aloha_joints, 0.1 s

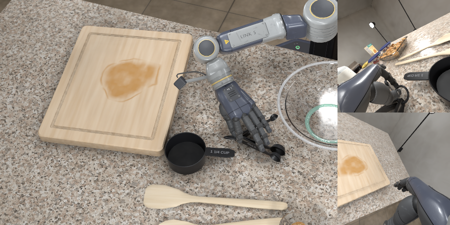R joints 6 100 -64 67 57 -97 53, 592 2 256, 0 0 -100, 100 0 0, 96, tips 15 -12 123, 21 106 124, 4 106 125, -13 107 122, -28 104 102. L joints 47 81 -89 53 27 -99 104, 561 562 51, -3 34 -94, 14 -93 -34, 44, tips 21 -40 124, 20 -57 126, 4 -139 114, -16 -134 108, -36 -120 89. Torso joints 545. Camera 905 1315 1264, -14 -59 -80, -93 36 -11
[0.814, 1.410, -1.560, 0.930, 0.468, -1.725, 1.811, 0.45, 0.021, -0.040, 0.124, 0.020, -0.057, 0.126, 0.004, -0.139, 0.114, -0.016, -0.134, 0.108, -0.036, -0.120, 0.089, 0.111, 1.752, -1.123, 1.173, 0.999, -1.700, 0.924, 1.00, 0.015, -0.012, 0.123, 0.021, 0.106, 0.124, 0.004, 0.106, 0.125, -0.013, 0.107, 0.122, -0.028, 0.104, 0.102, 0.545]

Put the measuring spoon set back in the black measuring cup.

[0.799, 1.403, -1.579, 0.933, 0.438, -1.746, 1.840, 0.30, 0.021, -0.042, 0.124, 0.020, -0.055, 0.126, 0.004, -0.139, 0.114, -0.016, -0.134, 0.108, -0.036, -0.121, 0.089, 0.111, 1.752, -1.123, 1.173, 0.999, -1.700, 0.924, 1.00, 0.015, -0.012, 0.123, 0.021, 0.106, 0.124, 0.004, 0.106, 0.125, -0.013, 0.107, 0.122, -0.028, 0.104, 0.102, 0.545]
